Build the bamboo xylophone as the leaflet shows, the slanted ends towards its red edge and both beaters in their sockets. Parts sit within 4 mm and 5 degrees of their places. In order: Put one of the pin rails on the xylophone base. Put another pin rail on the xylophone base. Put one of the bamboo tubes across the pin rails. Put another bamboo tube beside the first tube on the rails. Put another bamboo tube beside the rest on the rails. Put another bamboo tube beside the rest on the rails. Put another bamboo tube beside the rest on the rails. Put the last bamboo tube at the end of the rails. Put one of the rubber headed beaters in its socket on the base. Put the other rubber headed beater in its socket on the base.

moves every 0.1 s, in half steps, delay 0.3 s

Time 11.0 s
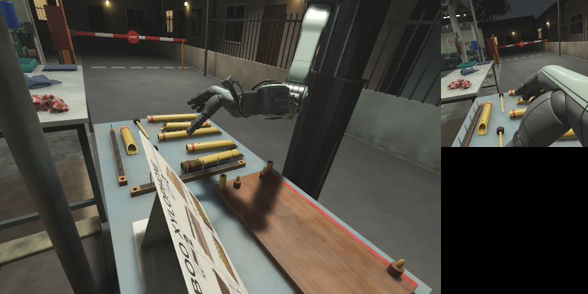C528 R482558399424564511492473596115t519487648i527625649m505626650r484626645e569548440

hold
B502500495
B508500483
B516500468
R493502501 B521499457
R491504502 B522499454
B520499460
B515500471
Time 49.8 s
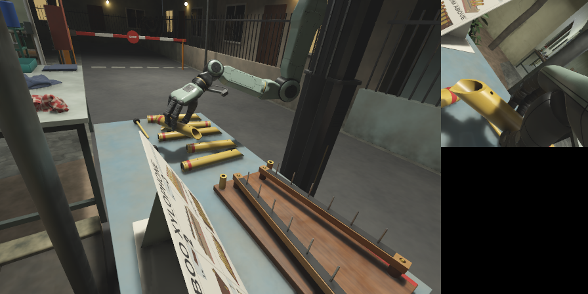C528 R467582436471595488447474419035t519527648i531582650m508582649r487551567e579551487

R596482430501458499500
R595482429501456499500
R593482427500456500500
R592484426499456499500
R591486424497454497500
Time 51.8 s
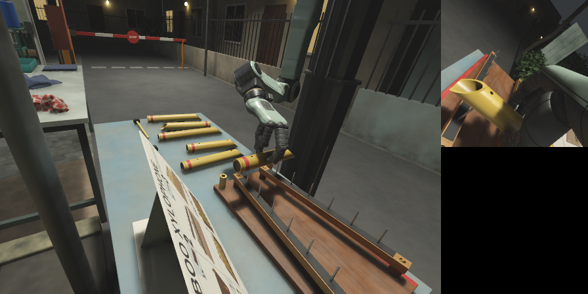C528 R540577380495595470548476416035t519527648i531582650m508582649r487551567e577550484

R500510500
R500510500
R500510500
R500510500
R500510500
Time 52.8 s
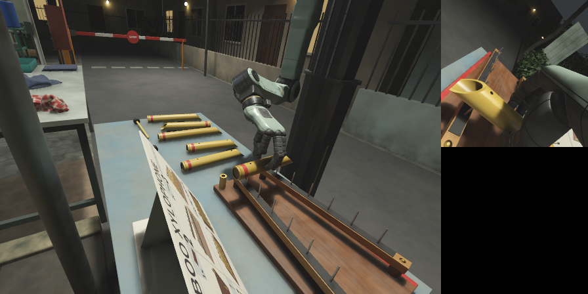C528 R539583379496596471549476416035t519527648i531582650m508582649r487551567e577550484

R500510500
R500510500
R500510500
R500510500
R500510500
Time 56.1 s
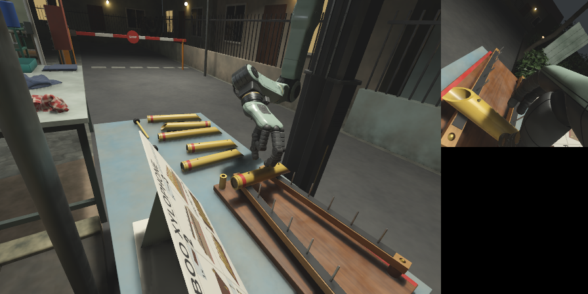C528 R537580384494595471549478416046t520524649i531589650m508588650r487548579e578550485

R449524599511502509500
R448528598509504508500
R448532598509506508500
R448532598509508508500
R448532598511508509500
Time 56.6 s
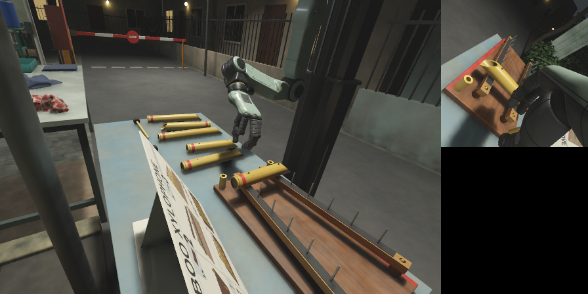C528 R523582411484596477550488414046t520524649i531589650m508588650r487548580e583551490

R449534596512510511500
R452536594514512509500
R455536588516512509500
R462534572515508508500
R473528551511506506500
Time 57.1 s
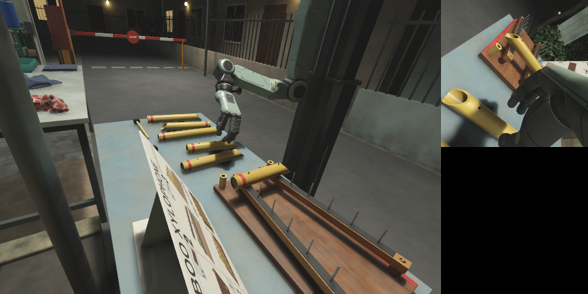C528 R508591438475596486544498410046t520524649i531589650m508588650r487548580e587550489

R486518526
R497508508504502502500
hold
R500500500
R500502500
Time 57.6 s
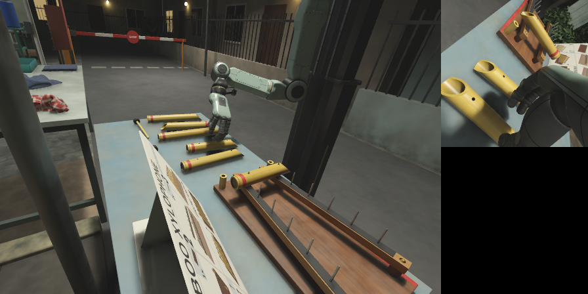C528 R501597452470595496538508408046t520524649i531589650m508588650r487548580e586550488

R499518501
R499538501
R500546500
R501544501
R501534501
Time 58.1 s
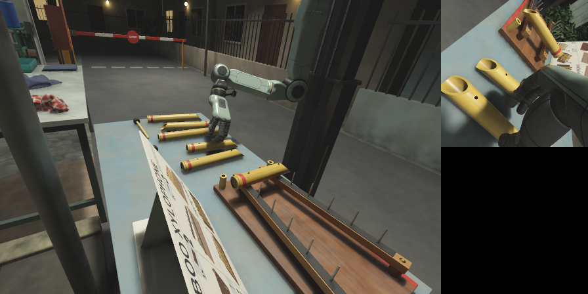C528 R500600453470595497538509408046t520524649i531589650m508588650r487548580e586550488

R500522500
R500512500
hold
hold
hold
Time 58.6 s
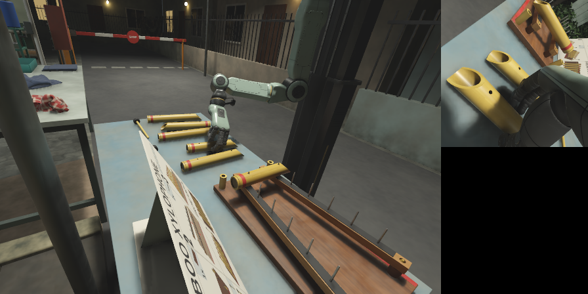C528 R500610453470595497538509408046t520524649i531589650m508588650r487548580e587550488

Rt500503500i500496500m500497500
Rt500505500i500494500m500496500
Ri500494500m500496500
Rt500504500i500494500m500496500
Rt500499500i499499500m500496501
Rm500496501
Rt500508499i499495499m500499499r500500499
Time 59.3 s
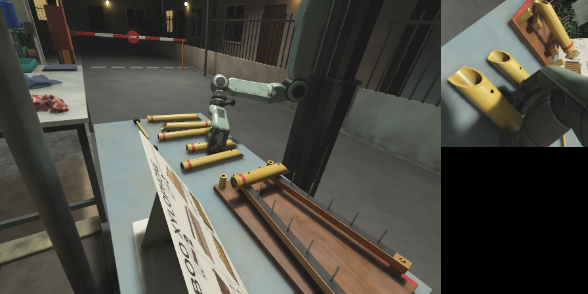C528 R500610453470595497538509408039t520527649i531584650m508585649r487548580e587550488

Rt501517497i499491498m500496498r500500497
Rt502524494i499488497m500493496r500500496
Rt502521495m500492497r500500496
Rt502521495i499487497m500491497r500500496
Rr500500497
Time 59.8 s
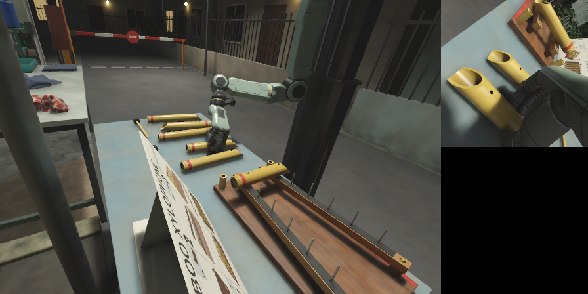C528 R501610453470595497538509408036t520527649i531582650m508583650r487548578e587550488

Rr500501497
Rr500501497
hold
R500490500r500501497
R500468500
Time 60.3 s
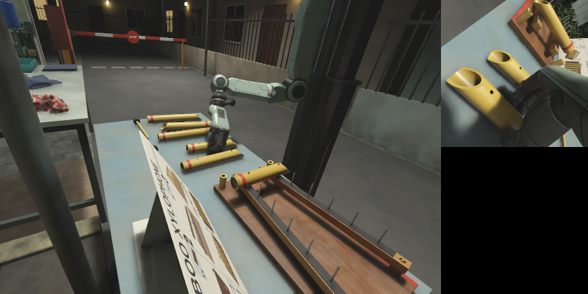C528 R501610453470595497538509408035t519528649i531582650m508582650r487548572e587550488

R503446489
R508432466497498497500t503521495r500502499
R516430440496494496500
R523436418493492493500
R530446404489492491500
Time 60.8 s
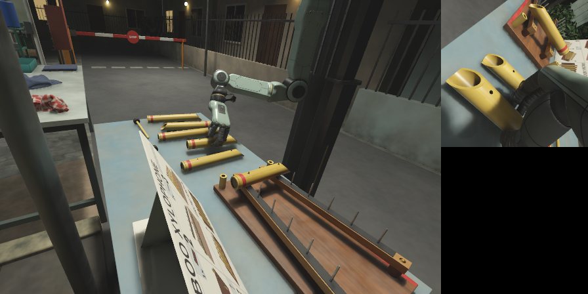C528 R501603452470595497538509408035t519528649i531582650m508582650r487550569e587550488

R534456397489490491500
R541462396486490491500
R546466395486492491500
R548468395489492494500
R553470397490494495500
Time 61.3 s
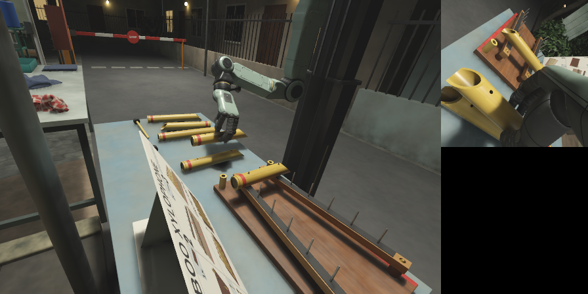C528 R508587429476597489545501411035t520528649i531582650m508582650r487552568e582551488

R555472397495496497500
R560474399497496500500
R562476402500498503500
R563480409504500504500
R564484413507500507500
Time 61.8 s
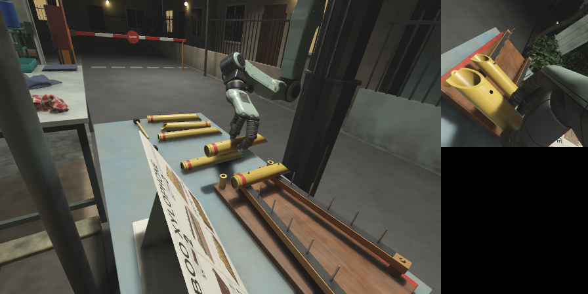C528 R522579400482597482550493414035t520528649i531582650m508582650r487552568e577550485

R566490414506500510500
R565498420506502510500
R553514439505502506500t504521495m499491497
R533524462501500504500
R515518484
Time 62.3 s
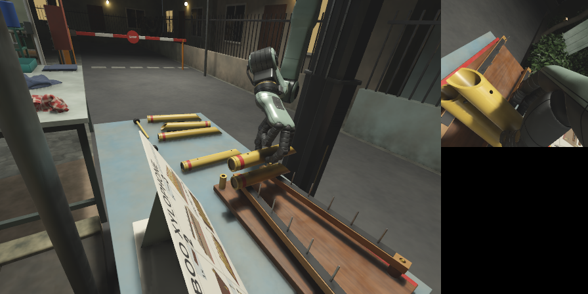C528 R539574375476596487550501414035t520528649i531582650m508582650r487552568e573550475

hold
hold
hold
hold
R499504499501498499500
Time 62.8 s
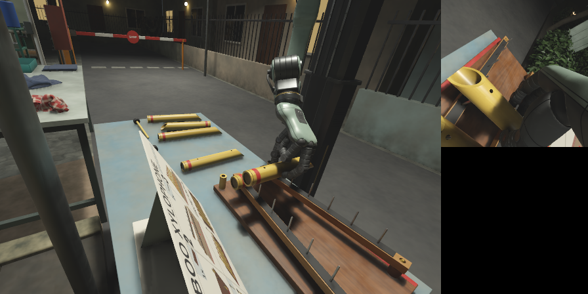C528 R548577366472596490549506413035t521528649i531582650m508582650r487552568e574549471

R499508499504494499500
R497510500
R499512501
R501510501
R501510501
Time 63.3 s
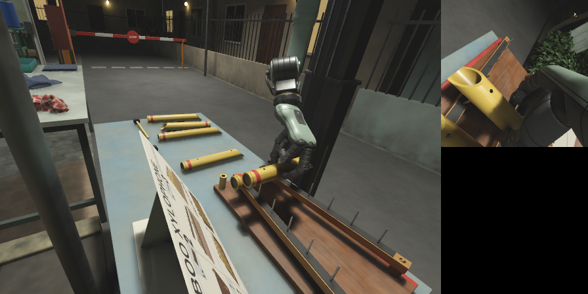C528 R547578366473596491551506414035t521528649i531582650m508582650r487552568e573549470

R500510500
R500510500
R500510500
R500510500
R500510500
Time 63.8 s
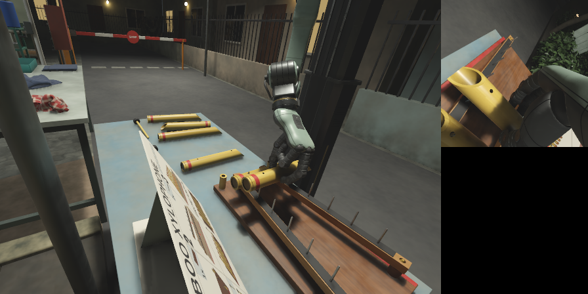C528 R547581366473596491552507415035t521528649i531582650m508582650r487552568e573549471

R500510500
R500510500
R500510500
R500510500
R500510500t501521495
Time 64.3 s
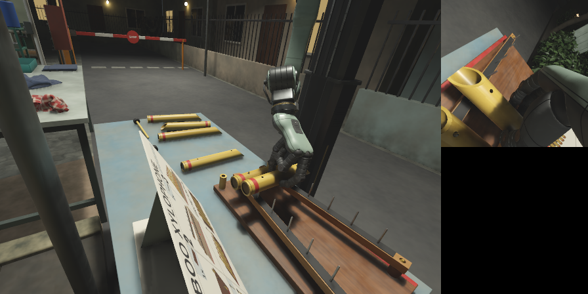C528 R547585366473596491552507415035t521528649i531582650m508582650r487552568e574549471

R500510500
R501510501
R501510501
R500510500
R500510500
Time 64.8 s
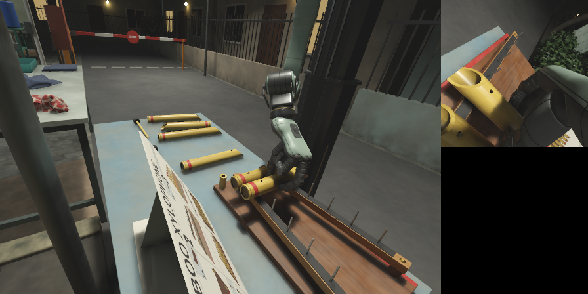C528 R547588366473596491552507415035t520528649i531582650m508582650r487552568e574549472

R500510500
R500510500
R500510500
hold
hold
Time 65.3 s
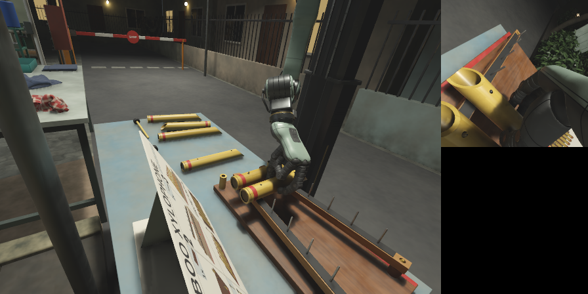C528 R547591366473596491552507415035t520528649i531582650m508582650r487552568e574549473

hold
Rt501511498i499493499m500496499
Rt501500500i500499500m500499500
Rt500499500i500501500m500501500
hold
Rt500500499i500501500m500501500
Ri500501500m500501500
Rt500498500i500503500m500503500
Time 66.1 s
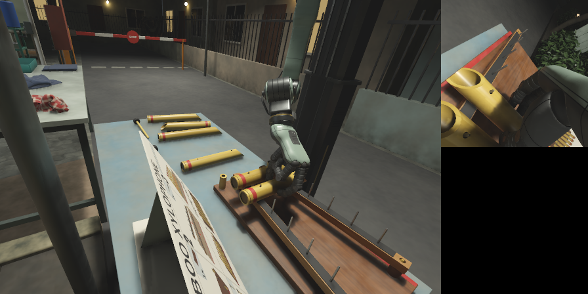C528 R547592366473596491552507415038t520526649i531583651m508583650r487552568e574549473

Rt500497501
R500488500
R499466501t500498500
R488446505499506499500r500500501
R468438512496516496500t500501500i500501500r500498504
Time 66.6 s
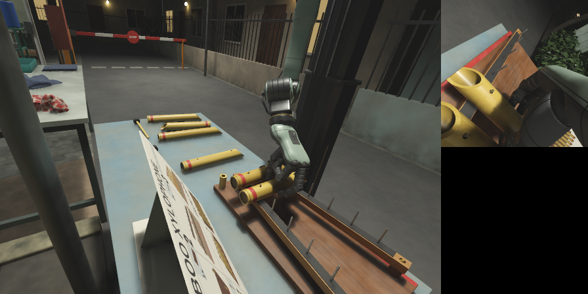C528 R547592366473596491552507415043t520525649i531586651m508586650r487552568e574549473

R442446522489530491500t500502500r500499506
R419464535484544488500i500500499r500499506
R405482544482552486500r500499506
R402492550482556486500t499501500r500498505
R406500554481556488500r500499504
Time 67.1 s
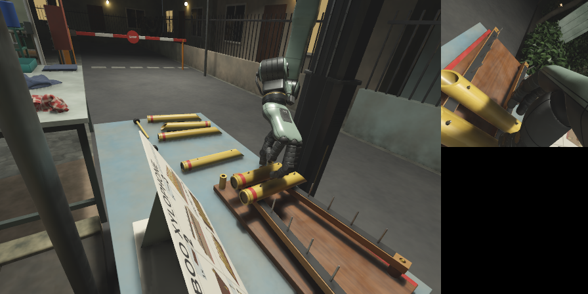C528 R538578370476597489537499407044t520524649i531587651m508587650r487550573e573549473

R410504559481556490500r500499502
R413506564482558492500
R414510569484558491500
R418512573485558492500
R422512575488560495500
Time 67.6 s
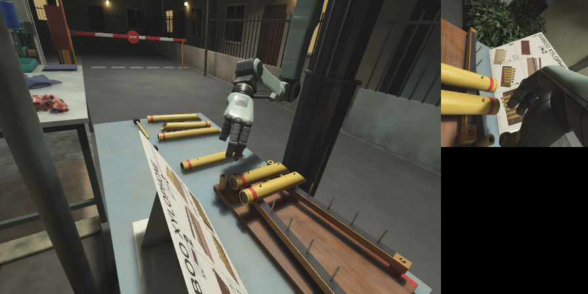C528 R513576384482597483484480403042t519525649i531587650m508587650r487548579e578550485

R426510579489560497500
R430510584490560495500
R434512586490560495500
R437512588492560497500
R442512592495560497500
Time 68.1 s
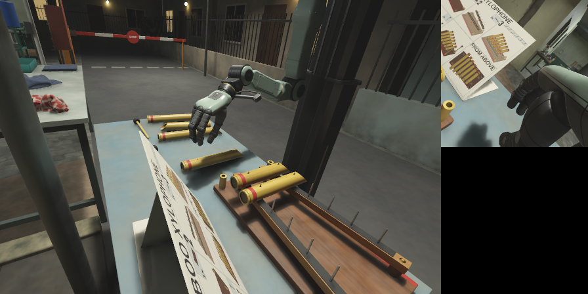C528 R491579405479596480434471430042t519526649i531587650m508587650r487548579e585550492

R447510593493560495500
R452510596493562495500
R456512598495562494500
R462512598495560494500
R466510600492560494500
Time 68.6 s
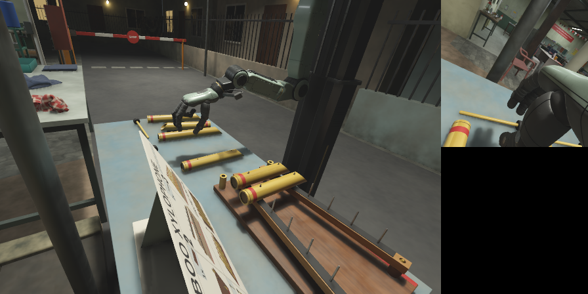C528 R475582430475596484406472479042t519526649i531587650m508587650r487548579e589550493

R471510603491560492500
R477510604491560492500
R483512604488560492500
R487514605486558491500
R491516604485558492500
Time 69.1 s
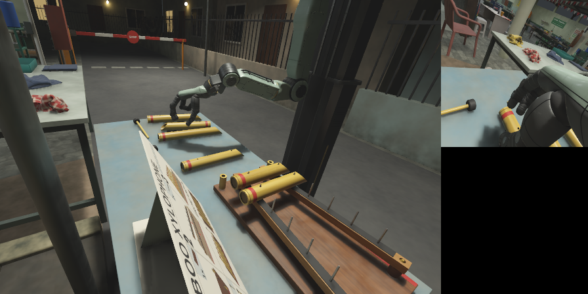C528 R465584458475596489409480536042t519526649i531587650m508587650r487548579e587550491

R497518605483558493500
R503522602482556492500
R507528601482554492500
R509536586483548493500
R509542561489534497500
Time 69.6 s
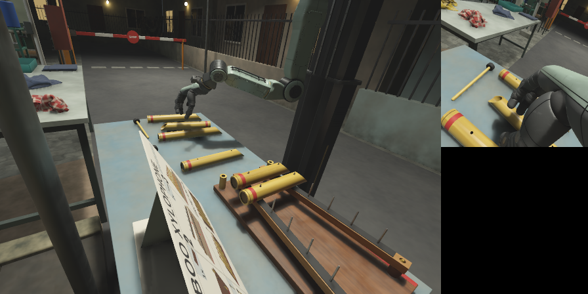C528 R463588486476596486440496580042t519526649i531587650m508587650r487548579e582551488

R507534534496520498500
R504518513
R500504503501502499500
hold
hold
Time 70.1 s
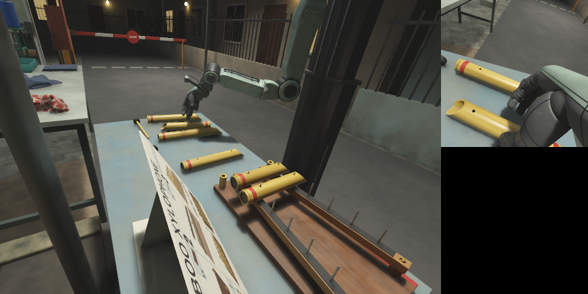C528 R465597503474595483469509595042t519526649i531587650m508587650r487548579e579551488

R500522500t500498500i500502500m500502500
R501542499
R501546499
R500542500
R500532500
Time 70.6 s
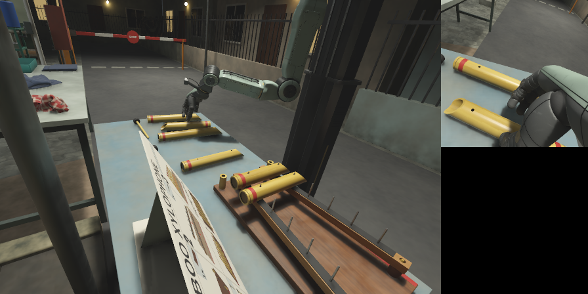C528 R465601504475595483470509595044t519525649i531588650m508588650r487548579e578551488

R501522501
R501512501
hold
hold
Rt500503500i499499500m500498500
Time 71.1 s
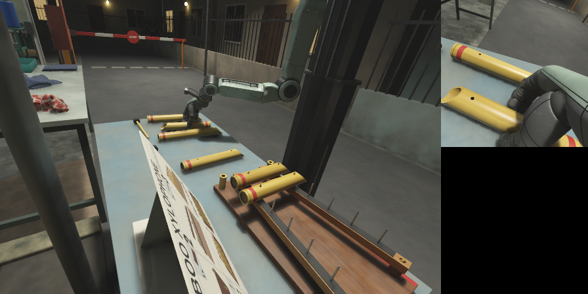C528 R465610504475595483470509595046t519524649i531589650m508589650r487548579e579551488

Rt500506500i499496500m500495500
Ri500496500m500495500
Rt500500499i500496500m500495500
Rt500498500i500496501m500499500
Rt500499500i500496500
Ri500495500m500501500
Rt501505499i500497499m500497499
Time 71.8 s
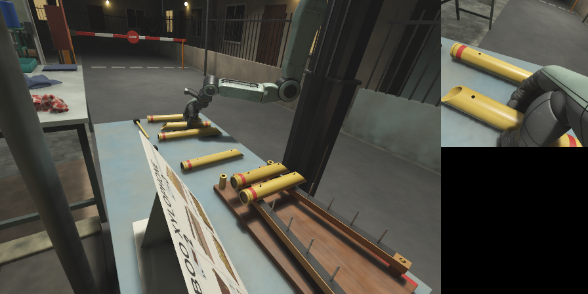C528 R465610504475595483470508595038t519527649i531585650m508584650r487548579e579551488

Rt501513498i499495499m500494498r500501498
Rt502520496i499492498m500490497r500500496
Rt502521495i499490497
Rt502521495i499488497m499490497r500500497
Rr500500497
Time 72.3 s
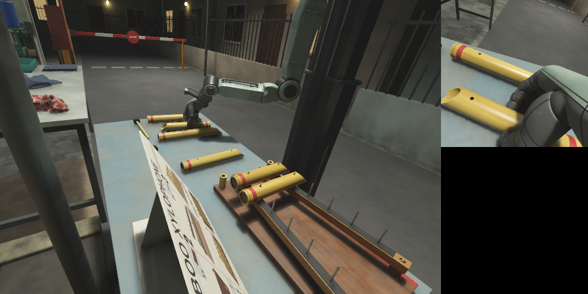C528 R465610504475595483470508595036t519526649i531582650m508582650r487548579e579551488

Rr500500497
Rm500490497r500501497
R500496500r500501497
R500478500
R500452500r500501497
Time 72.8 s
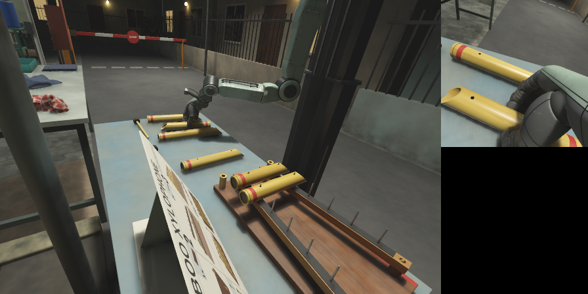C528 R465610504475595483470508595035t519528649i531581650m508582650r487548573e579551488

R500426497500498500500
R502406493500496500500
R506392486501490499500r500502499
R508386476501484499500
R515390460503472497500
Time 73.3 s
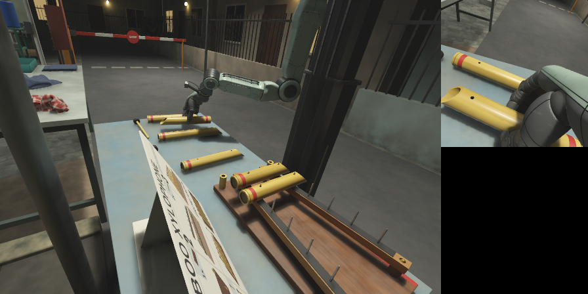C528 R465600503475595483469508595035t519528649i531581650m508582650r487550569e579551488

R522402443506460497500
R530426428506452497500
R534450418506444497500
R538472413504440496500
R539488414503440497500
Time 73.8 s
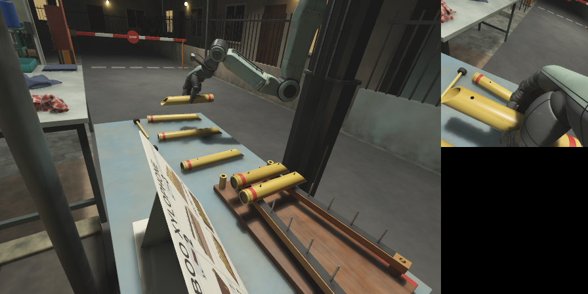C528 R469571495479596482450506586035t519528649i531581650m508582650r487552568e578551488

R539500414501440499500
R540504413501442499500
R540504413501442499500
R542504412501440499500
R543504413501440499500
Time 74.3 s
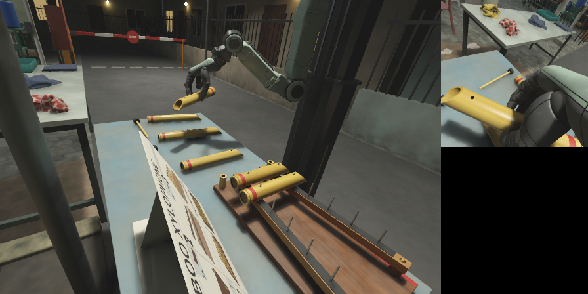C528 R479564472492597479413503548035t519528649i531581650m508582650r487552568e585550489

R543504413501440499500
R545506412499440499500
R547506412499440499500
R547504412500442497500
R549504411499442496500
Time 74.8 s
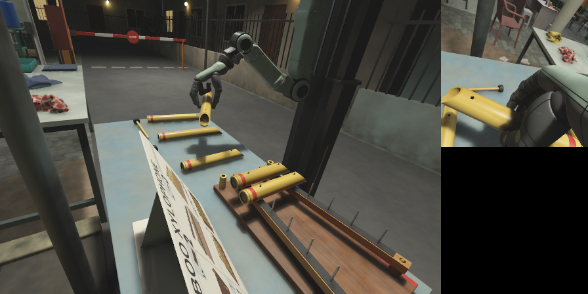C528 R491564448504598482400503495035t519528649i531581650m508582650r487552568e589550491

R550504409497440497500
R552504411497440497500
R553504410497442497500
R556504407499442496500
R558504406499442496500
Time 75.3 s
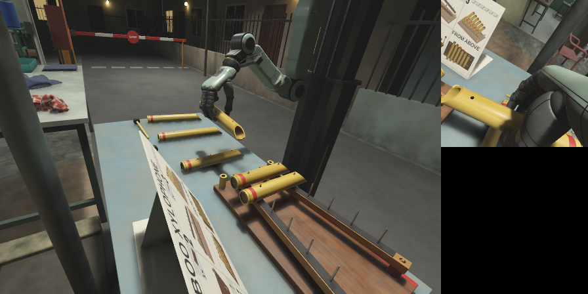C528 R505566424514598488418505443035t519528649i531581650m508582650r487552568e584550490

R559504404499442496500
R561504403497440494500
R565504402497440494500
R568506399497442494500
R570506398497442494500
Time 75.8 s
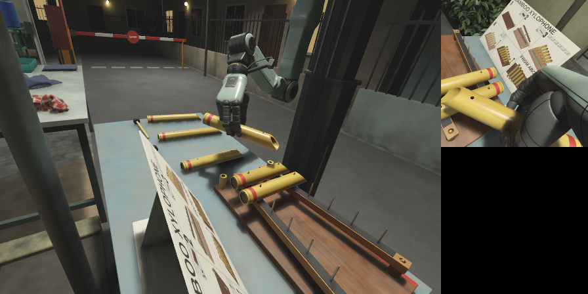C528 R521567399521598499460507408035t519528649i531581650m508582650r487552568e573550481

R570510398498444491500
R571514399498446491500
R569520406499450493500
R564526416497456494500
R549532438497468494500
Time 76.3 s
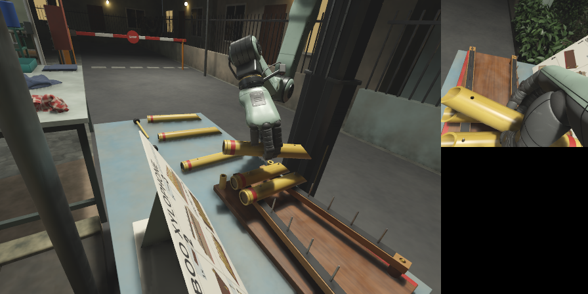C528 R539569372523597511515507401035t519528649i531581650m508582650r487552568e562545461

R530534462499480496500
R514524482497490497500
hold
hold
hold
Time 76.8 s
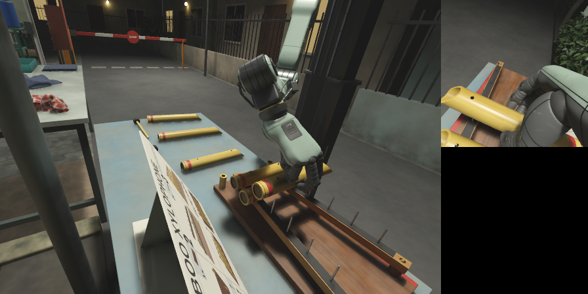C528 R554576353523595520550506414035t519528649i531581650m508582650r487552568e558537442

hold
R500504500499502501500
R500508500
R500510500500502503500
R500510500
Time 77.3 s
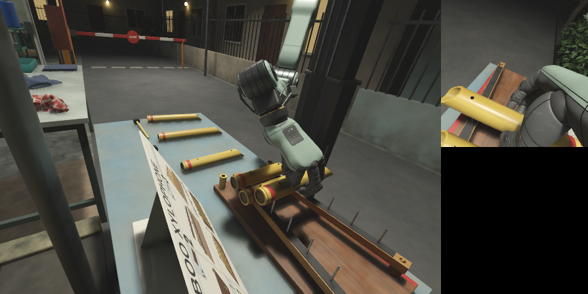C528 R554577353523596519551505414035t519528649i531581650m508582650r487552568e558537442

R501510501500500500500
R501510501
R499510501
R499510501
R500510500
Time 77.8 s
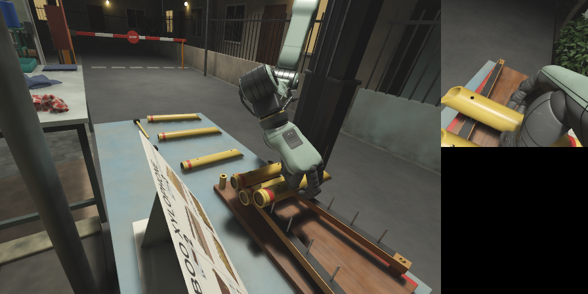C528 R554580353522596518550505413035t519528649i531581650m508582650r487552568e559538443

R500510500
R500510500
R500510500
R500510500
R501510501
